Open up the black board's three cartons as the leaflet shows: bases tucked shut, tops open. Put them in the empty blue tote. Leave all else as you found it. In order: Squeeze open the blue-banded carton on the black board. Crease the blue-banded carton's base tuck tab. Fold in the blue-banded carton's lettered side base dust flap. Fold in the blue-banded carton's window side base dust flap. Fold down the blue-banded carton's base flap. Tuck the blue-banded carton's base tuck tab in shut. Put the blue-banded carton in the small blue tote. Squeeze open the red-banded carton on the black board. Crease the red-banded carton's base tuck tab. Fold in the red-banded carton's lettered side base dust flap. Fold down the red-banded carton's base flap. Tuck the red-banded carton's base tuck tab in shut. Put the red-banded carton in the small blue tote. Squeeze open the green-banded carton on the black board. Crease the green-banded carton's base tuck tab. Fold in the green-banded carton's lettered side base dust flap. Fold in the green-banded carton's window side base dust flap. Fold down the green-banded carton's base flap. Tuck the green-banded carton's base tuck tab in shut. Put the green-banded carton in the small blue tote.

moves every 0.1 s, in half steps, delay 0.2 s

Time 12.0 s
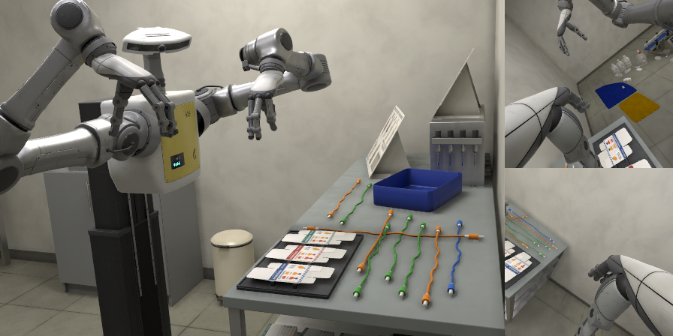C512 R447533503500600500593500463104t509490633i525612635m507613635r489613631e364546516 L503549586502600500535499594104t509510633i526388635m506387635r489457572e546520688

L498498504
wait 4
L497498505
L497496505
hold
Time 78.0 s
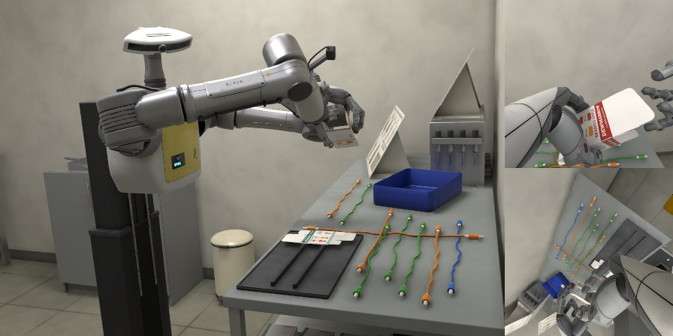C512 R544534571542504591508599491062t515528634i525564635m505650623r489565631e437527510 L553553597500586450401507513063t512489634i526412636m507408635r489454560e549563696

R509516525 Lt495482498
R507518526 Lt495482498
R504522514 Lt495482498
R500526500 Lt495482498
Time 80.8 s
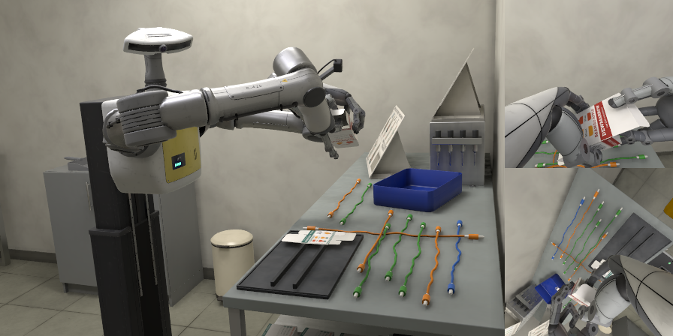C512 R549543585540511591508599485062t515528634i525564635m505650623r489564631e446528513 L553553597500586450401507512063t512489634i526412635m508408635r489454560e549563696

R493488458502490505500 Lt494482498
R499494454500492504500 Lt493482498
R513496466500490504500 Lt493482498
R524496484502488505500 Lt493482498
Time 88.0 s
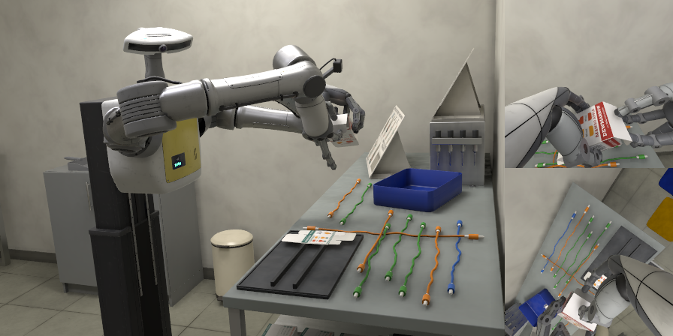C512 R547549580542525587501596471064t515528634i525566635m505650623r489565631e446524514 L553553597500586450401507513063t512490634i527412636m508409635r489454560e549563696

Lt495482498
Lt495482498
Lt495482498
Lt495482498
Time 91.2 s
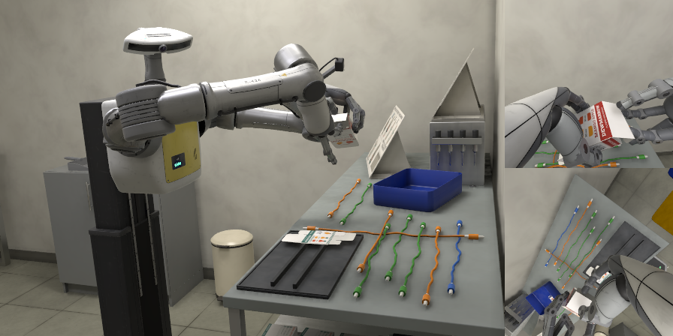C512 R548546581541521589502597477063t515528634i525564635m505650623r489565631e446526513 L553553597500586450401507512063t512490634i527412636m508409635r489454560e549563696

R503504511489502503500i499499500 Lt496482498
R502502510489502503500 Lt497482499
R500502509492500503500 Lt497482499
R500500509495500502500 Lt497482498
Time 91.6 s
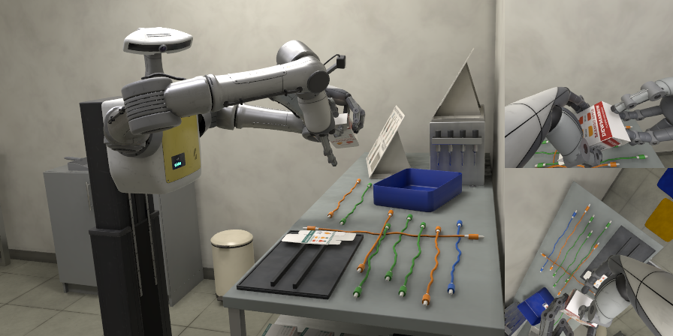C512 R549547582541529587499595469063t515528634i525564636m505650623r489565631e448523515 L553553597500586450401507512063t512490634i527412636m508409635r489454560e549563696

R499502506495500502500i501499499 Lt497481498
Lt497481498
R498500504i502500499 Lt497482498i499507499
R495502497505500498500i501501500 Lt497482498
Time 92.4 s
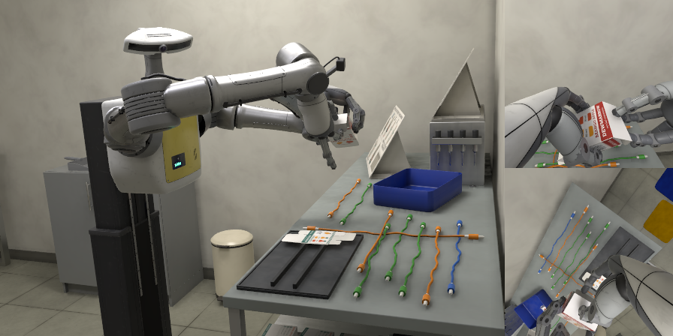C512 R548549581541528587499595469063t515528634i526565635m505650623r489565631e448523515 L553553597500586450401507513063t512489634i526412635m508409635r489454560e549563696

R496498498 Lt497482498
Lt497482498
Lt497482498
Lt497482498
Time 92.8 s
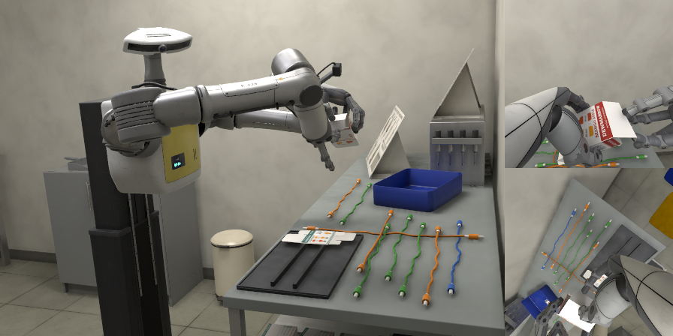C512 R546549578541522589502597475063t515528634i525564635m505650623r489565631e444526512 L553553597500586450401507513063t512490634i526412635m508409635r489454560e549563696

R498500504505500498500 Lt497482498
R506508505516498495500 Lt497482498
R511516508523496492500 Lt497482498
R511520510523498492500 Lt497482498
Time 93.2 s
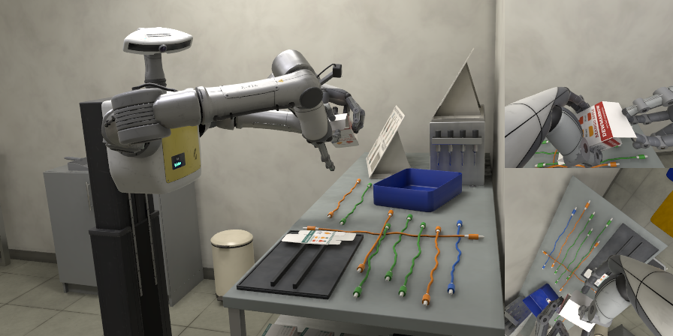C512 R546549579541519589503598478063t515528634i525564635m505650623r489565631e444527512 L553553597500586450401507513063t512489634i526412635m508409635r489454560e549563696

R506518510517498493500 Lt497482498
R502510513514498494500 Lt497482498
R500502513514498494500 Lt497482498
R501500512516500495500 Lt497482498
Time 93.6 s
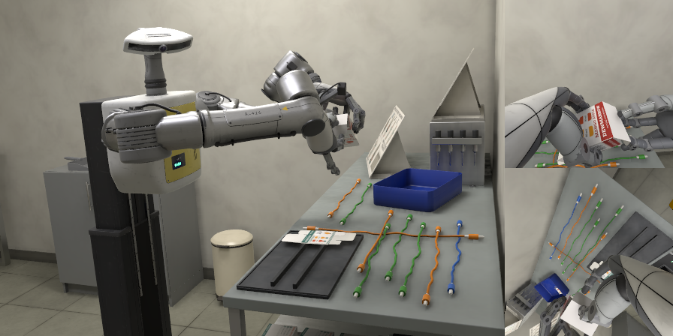C512 R548553580539503592508599493063t515528634i525564635m505650623r489565631e444536511 L553553597500587450401507513063t512490634i526412635m508409635r489454560e549563696

R502502510516500495500 Lt497482498
R501498507514498494500 Lt497482498
R497492505 Lt497481498
R496484503496500503500e507478504 Lt497481498
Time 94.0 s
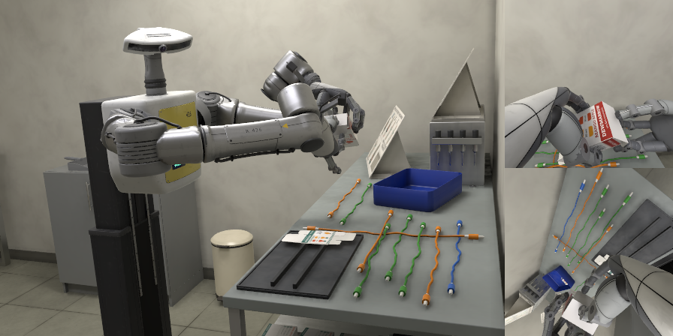C512 R549553582538491592512599504063t515528634i525564635m505650623r489565631e443543510 L553553597500586450401507513063t512490634i526412635m508409635r489454560e549563696

R496480503489502503500e507466504 Lt497482498
Lt497482498
R496494503497500501500 Lt497482498
Lt497482498
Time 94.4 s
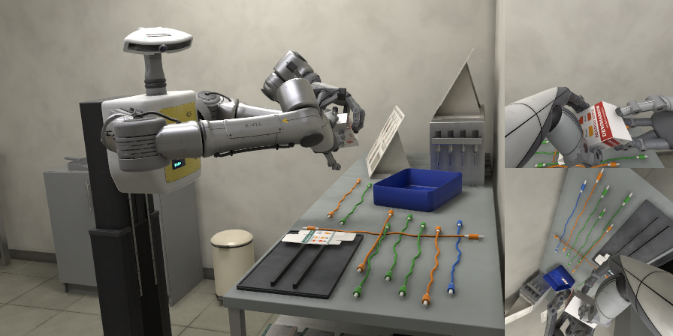C512 R549550582538494592512599502063t515528634i525564635m505650623r489565631e443540510 L553553597500586450401507512063t512490634i526412635m508409635r489454560e549563696

Lt497482498
Lt497481498
Lt497481498
R496492503492502503500 Lt497482498
R496484498481502506500 Lt497482498
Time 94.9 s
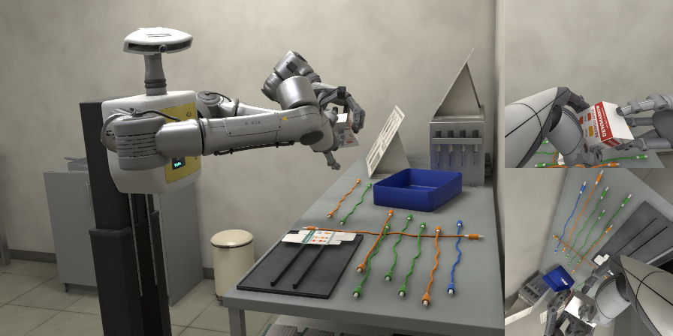C512 R549550582538494592511599502063t515528634i525564635m505650623r489565631e443540510 L553553597500586450401507513063t512489634i526412635m508409635r489454560e549563696

R495476497474504507500 Lt497482498
R494472499474504507500 Lt497482498
R495478502476502508500 Lt497482498
R499488506477502508500 Lt497481498
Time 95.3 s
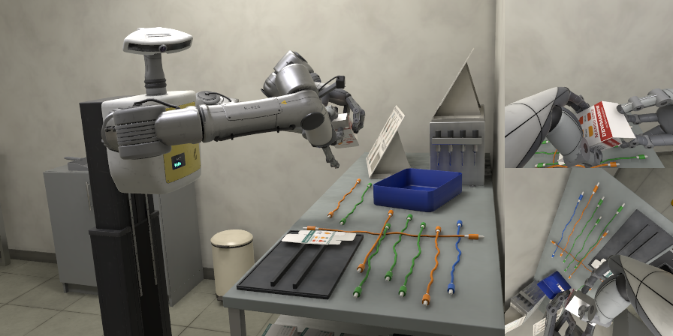C512 R548548581540506591508599490063t515528634i525564635m505650623r489565631e444533511 L553553597500586450401507512063t512490634i526412635m508409635r489454560e549563696

R503496511477504508500 Lt497481498
R504500514476504508500 Lt497482498
R501500512481502506500 Lt497482498
R498500508 Lt497482498
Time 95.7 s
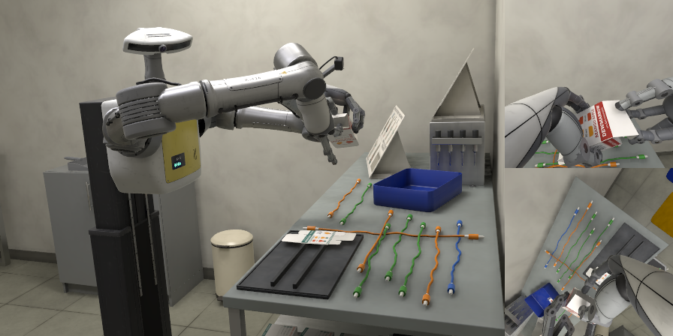C512 R548546581541524588502596473063t515528634i525564635m505650623r489565631e446524514 L553553597500586450401507512063t512489634i526412635m508409635r489454560e549563696

Lt497481498i499506500
Lt497481498
R499498502 Lt497482498
Lt497482499m499511498
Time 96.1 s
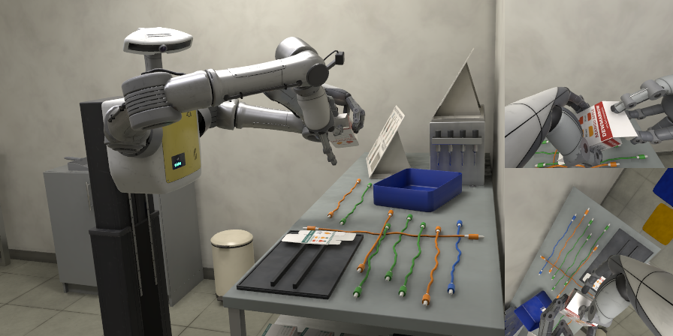C512 R548547582541532585499594465063t515528634i525564635m505650623r489565631e449521515 L553553598500586450401507512063t512489634i526412635m508409635r489454560e549563696

Lt497482499
R499498506497500501500 Lt497482498
R502500510494500503500 Lt497481498
R502504513491500504500 Lt497481498
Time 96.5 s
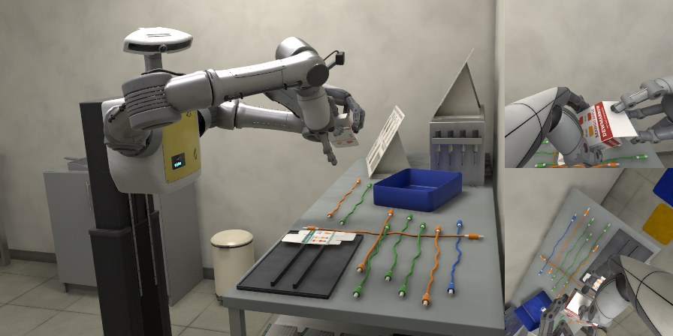C512 R548547582541532585499594466063t515528634i525564635m505650623r489565631e449521516 L553553597500586450401507513063t512490634i526412635m508409635r489454560e549563696

R500506509 Lt497482498
R499508502503498499500 Lt497482498
R497508494511498497500 Lt497482498
R493506487514498494500 Lt497482498
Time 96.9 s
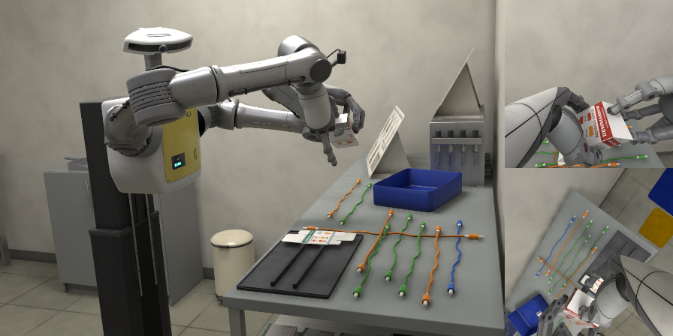C512 R549548583540537584497592461063t515528634i525564635m505650623r489565631e451519517 L553553598500586450401507512063t512489634i526412635m507409635r489454560e549563696

R489500478514498494500 Lt497482498
R488494476514500496500 Lt497482498
R493494487508500497500 Lt497482498
Lt497482498
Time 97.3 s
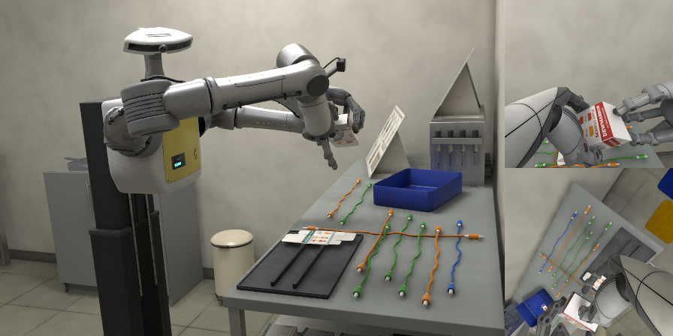C512 R548549580540527587501595470063t515528634i525564635m505650623r489565631e447524514 L553553597500586450401507513063t512489634i526412635m507409635r489454560e549563696

R500498504 Lt497482498
Lt496482498
R495504502503500499500 Lt496482498
R488516501508498497500 Lt496482498
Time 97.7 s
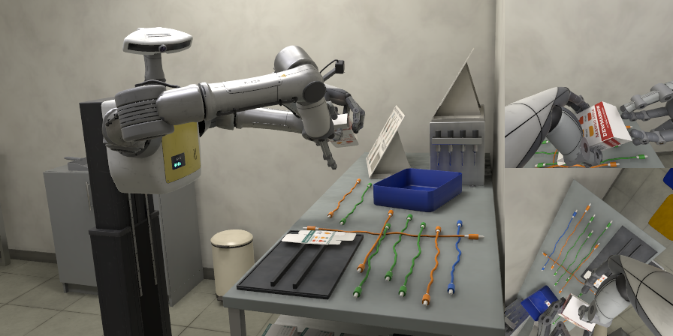C512 R547548578540524588502596474063t515528634i525564635m505650623r489565631e445526513 L553553597500586450401507513063t512489634i526412635m507409635r489454560e549563696

R489524503512498495500 Lt496482498
R495520509512498495500 Lt496482498
R501512514509498496500e507518499 Lt496482498
R506508519507498499500e512512502 Lt496482498
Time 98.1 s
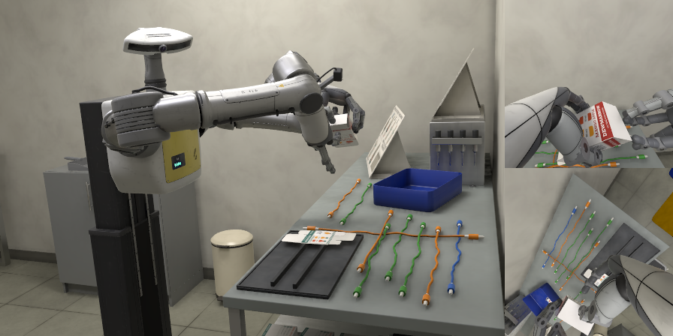C512 R546551578540518590504598479063t515528634i525564635m505650623r489565631e443529511 L553553597500586450401507513063t512489634i526412635m507409635r489454560e549563696

R504508518504500500500e514512503 Lt496482498
R503508515e510506503 Lt496482498
R501506514e512504504 Lt496482498
R501506514 Lt496482498
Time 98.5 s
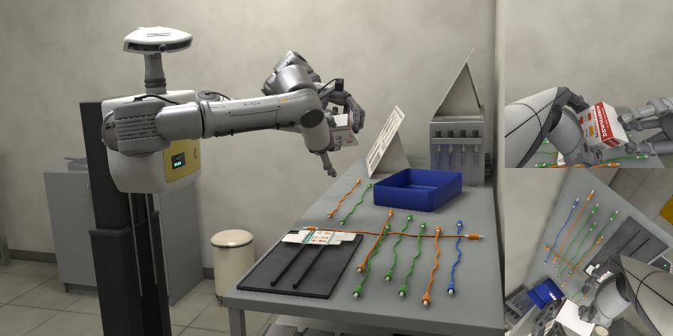C512 R547554581539513591505599484063t515528634i525564635m505650623r489565631e444532511 L553553598500586450401507512063t512489634i526412635m507409635r489454560e549563696

R502506513 Lt496482498
R502502510 Lt496482498
Lt496482498
Lt496482498
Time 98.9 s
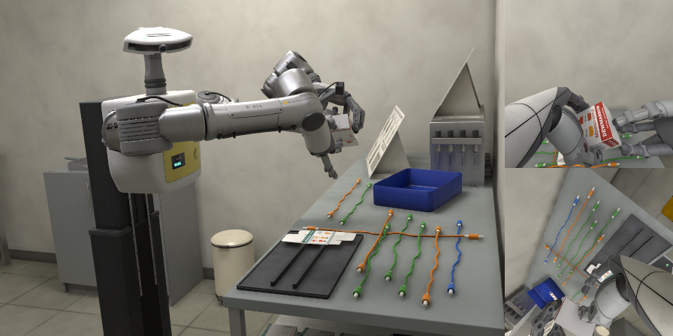C512 R548555583539512591505599485063t515527634i525564635m505650623r489565631e445533512 L553553598500587450401507512063t512489634i526412635m507409635r489454560e549563696

Lt496482498
R498498504 Lt496482498
R496494500 Lt496482498
R492486489 L500498504t495482498
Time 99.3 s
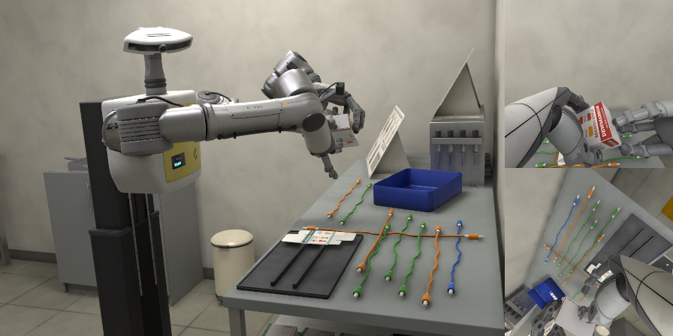C512 R548555583539512591505599485064t515527634i525564635m505650623r489565631e445533512 L553553598500587450401507513063t512489634i526412635m507409635r489454560e549563696

R485474469 L507498513501500498500t495482498e504492518
R479466450501500498500 L515498524503502499500t495482498e509476539
R473462436502500496500 L524498540505502498500t495482498e510476557
R468462427504502497500 L536500555505504498500t495482498e507488565
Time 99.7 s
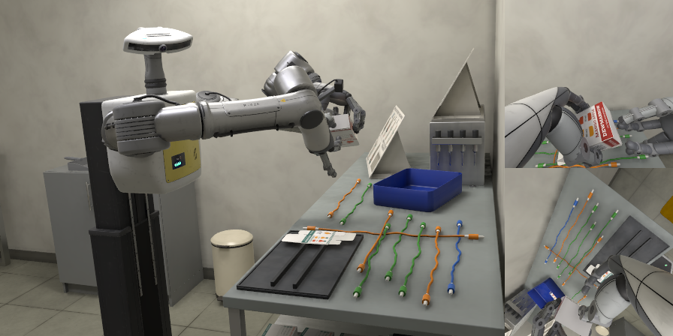C512 R546553579540512591505599484063t515528634i525564635m505650623r489565631e442532511 L554553598500587450401508513063t512489634i526412635m507409635r489454560e549562697

R467460421 L551500570508506497500t495482498
R468460420504500497500 L560500579511508497500t495482498
R468458420505500498500 L564502585511508497500t495482498
R469460421505502498500 L564502588511506497500t495482498
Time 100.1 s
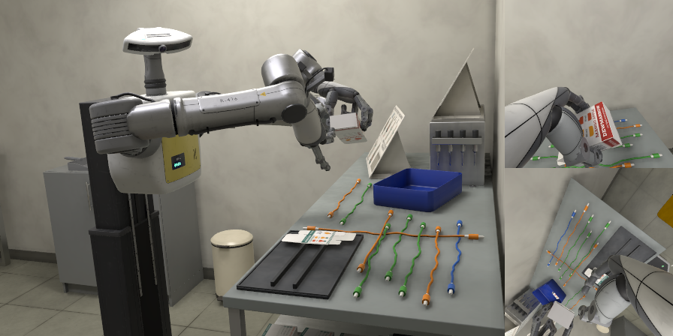C512 R540545563541510591506599486063t515528634i525564635m505650623r489565631e432530508 L561554609500589454402509516063t512489634i526412635m507409635r489454560e550559711

R469462425504502497500e479492498 L563500587511506497500t495482498
R473466436504500497500e487490500 L564500585511508497500t495482498
R480476456503500499500 L565500586511508497500t495482498
R489486474 L565502586511506497500t495482498e484504557
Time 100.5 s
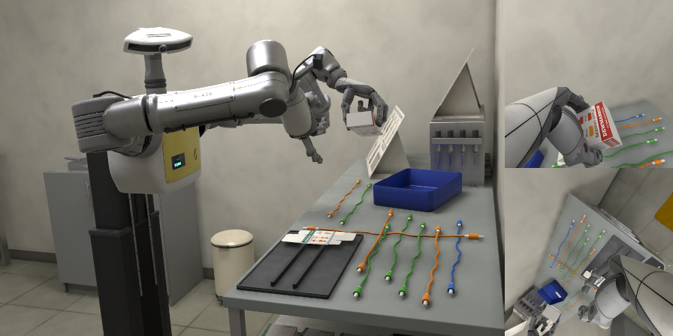C512 R534536545542506591508599490063t515528634i525564635m505650623r489565631e425529507 L576555628500593462403509523063t512489634i526412635m507409635r489454560e548558729

R496492491 L565502586509506496500t495482498
L565502586511506497500t495482498
L564502588511506497500t495482498
L563502587509508496500t495482498m500510498
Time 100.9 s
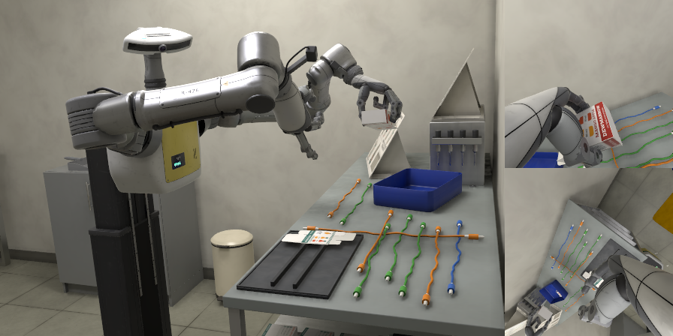C512 R531533538542505591508599491063t515528634i525564635m505650623r489565631e423528507 L590555646500595470405510529063t512489634i526412635m507409635r489454560e545557743

L563502587511508497500t495482498
L564502585512506495500t495482498
L564500585512506495500t495482498
L564502585511506497500t495482498
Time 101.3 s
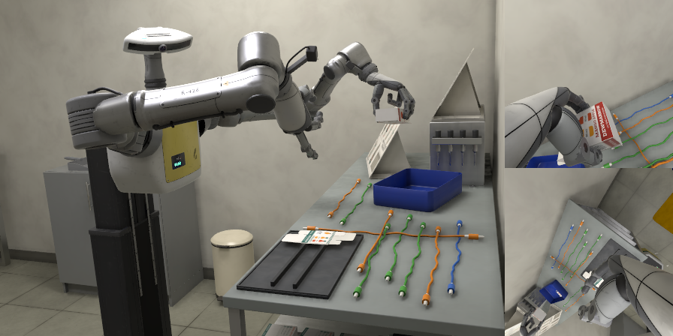C512 R531533538542505591508599491063t515528634i525564635m505650623r489565631e423528507 L604556665500597477407509536063t512489634i526412635m508409635r489454560e541554753

L564500585509506496500t495482497
L562502584510506494500t495482497
L559502581512506495500t495482498
L556502575511506497500t495482498
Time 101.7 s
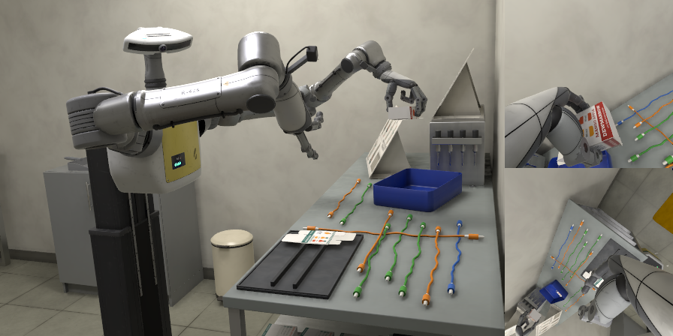C512 R531533538542505591508599491063t515528634i525564635m505650623r489565631e423528507 L619557684502599485409508541063t512489634i526412635m508408635r489454560e539551757

R497498501 L546500563509506496500t495482498
L534500547507504495500t495482498
L520498531t495482498
L510498519503500499500t495482498
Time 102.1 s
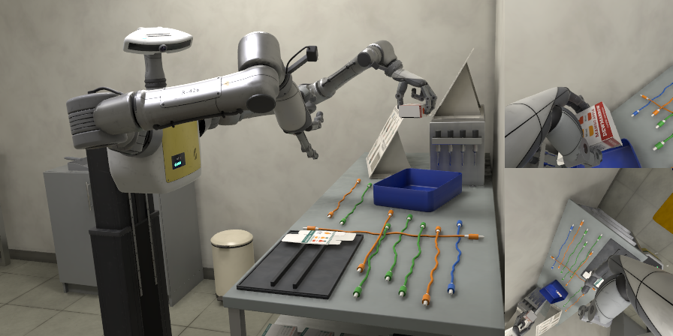C512 R531533538542505591508599491063t515528634i525564635m505650623r489565631e423528507 L631558701503600492412507546063t512489634i526412635m508409635r489454560e539548757

L503498508503500499500t495482498
Lt495482498
Lt495482498
Lt495482498
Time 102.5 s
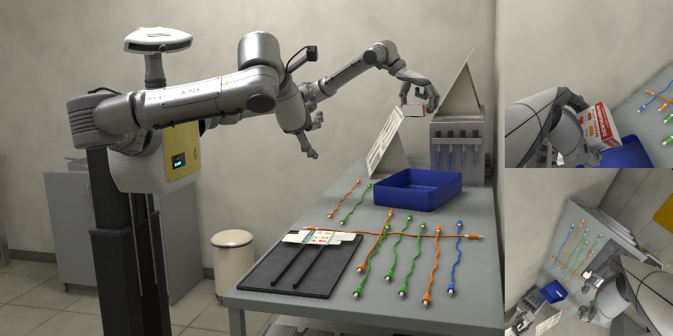C512 R531533538542505591508599491063t515528634i525564635m505650623r489565631e423528507 L635558706504600494412506548063t512489634i526412635m508409635r489454560e539547756

Lt495482498
Lt495482498
R497498501 Lt495482498
R496498498 Lt495482498
L496498498t495482498
Lt495482498
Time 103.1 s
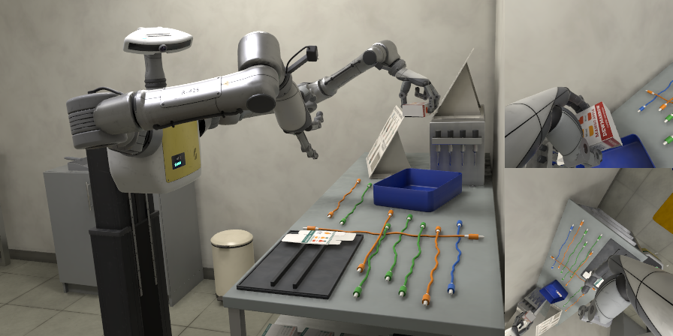C512 R531533538542505591508599491063t515528634i525564635m505650623r489565631e423528507 L635558706505600495412507547063t512489634i526412635m508409635r489454560e539547756

L497498501t495482498
Lt495482498
L496512503t495482498
L496528503t495482498
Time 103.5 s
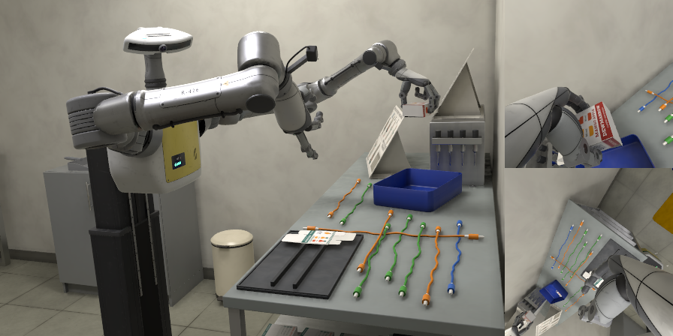C512 R531533538542505591508599491063t515528634i525564635m505650623r489565631e423528507 L635558705505600495412507547063t512489634i526412635m508409635r489454560e539547756

L498556504t495482498
L499580502498502499500t495482498
L498598504t495482498e487544516
L498604504t495482498e486546513
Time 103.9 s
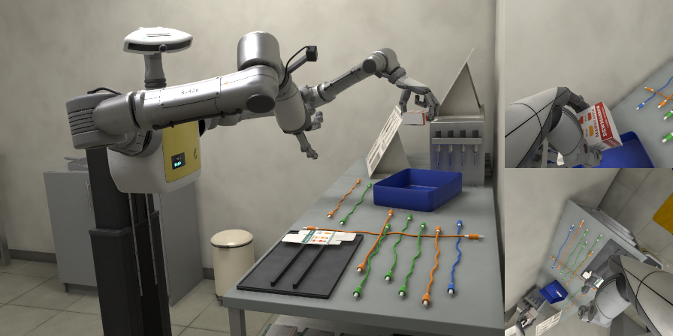C512 R531533537542505591508599491063t515528634i525564635m505650623r489565631e423528507 L635567705505600495412507548063t512489634i526412635m508409635r489454560e538551758

L496606503t495482498
L495608502t495482498
L496606503t495482498
L496606503498500499500t495482498
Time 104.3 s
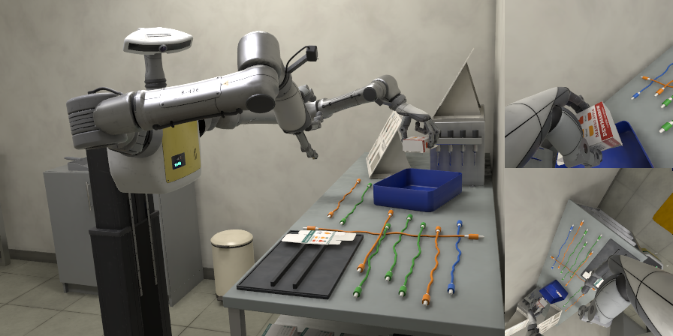C512 R531533538542505591508599491063t515528634i525564635m505650623r489565631e423528507 L635590706505600494413507548063t512489634i526412635m508409635r489454560e535561761

L498600504t495482498
L498592504t495482498
L497580501t495482498
L496572500500502500500t495482498
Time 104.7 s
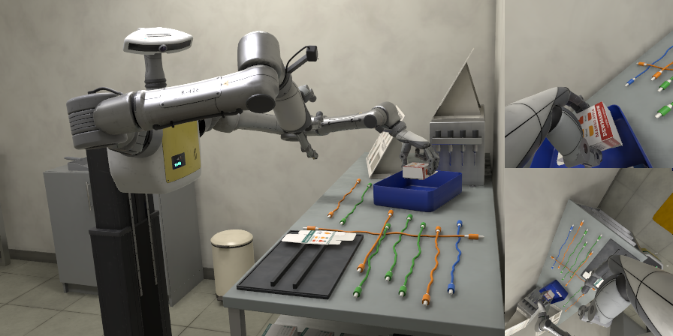C512 R531533538542505591508599491063t515528634i525564635m505650623r489565631e423528507 L635613706505600493413508548063t512489634i526412635m508409635r489454560e532573762

L491560500t495482498
L487550500t495482498
L486540501t495482498
L485532503t495482498i500507499
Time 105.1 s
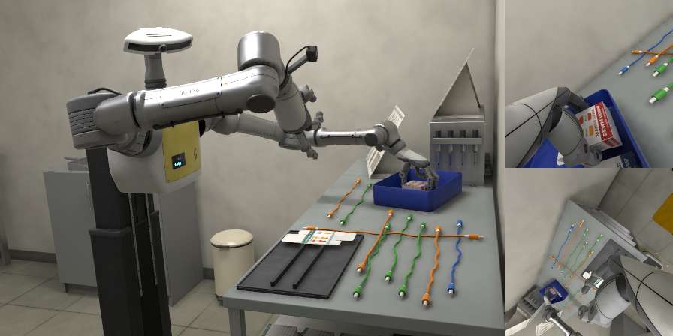C512 R531533538542505591508599491063t515528634i525564635m505650623r489565631e423528507 L634628706504600493413507549063t512489634i526412635m508409635r489454560e530581760

L488522501t495482498
L493514501t495482498
L496506500t495482498
Lt495482498i499506500
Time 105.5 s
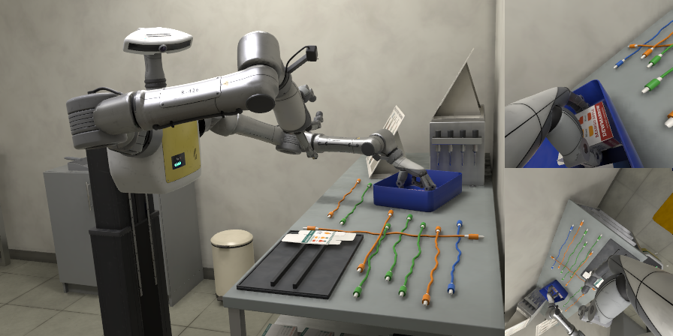C512 R531533538542505591508599491063t515528634i525564635m505650623r489565631e423528507 L631635706505600493413507549063t512490634i527412635m508409635r489454560e528585761

Lt495482498
Lt495482498
Lt495484499i500505500m500509499
Lt498494500i500502500m500504500
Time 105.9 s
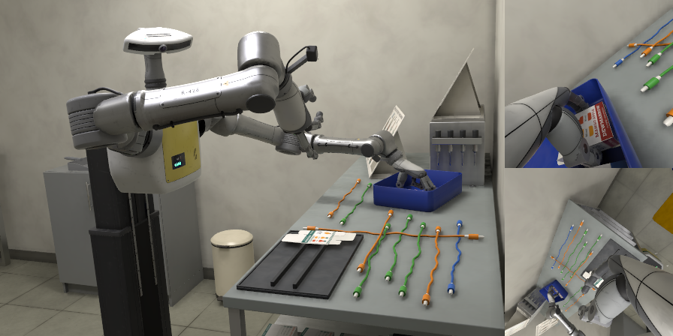C512 R531533538542505591508599491063t515528634i525564635m505650623r489565631e423528507 L631636706505600493413507549063t512489634i526412635m508409635r489454560e527585761

Lt500501500i500499500m500499500
hold
Li500499500m500499500
Lt500501500i500499500m500499500
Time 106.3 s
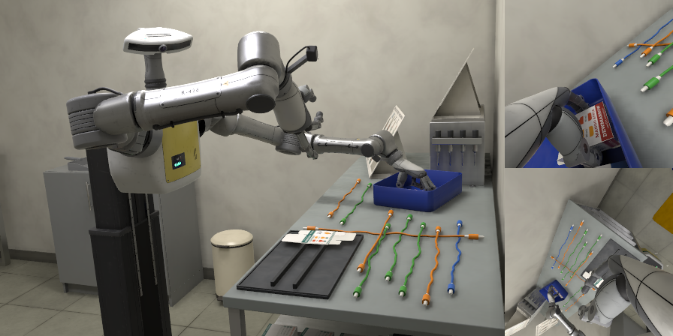C512 R531533538542505591508599491063t515528634i525564635m505650623r489565631e423528507 L631636706505600493413507549066t512491634i527411635m508407635r489454560e527585761

Lt500502500i500498500m500498500
Lt499504500i500496500m500496500
Li500496500m500497500r500501502
Lt500501500i499496500m499499500r500502505
